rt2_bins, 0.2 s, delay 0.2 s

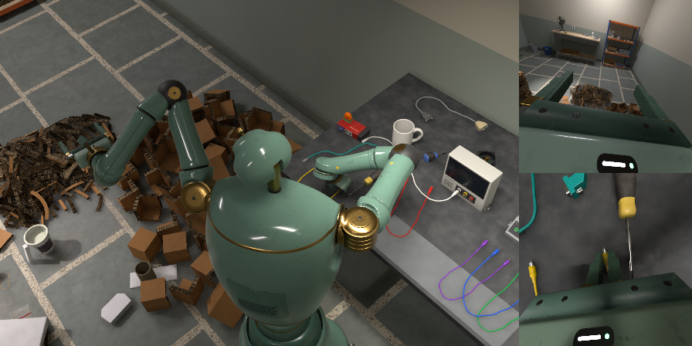R 484 -116 815, 42 -25 -87, -51 -86 1, 10. L 122 647 1280, 54 84 -7, 84 -55 -4, 110. Base. Camera -729 -370 2421, 57 28 -77, 32 -94 -11

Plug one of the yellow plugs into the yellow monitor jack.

0 128 128 133 128 128 128 255 128 128 128 128 128 128 0 128 128 128
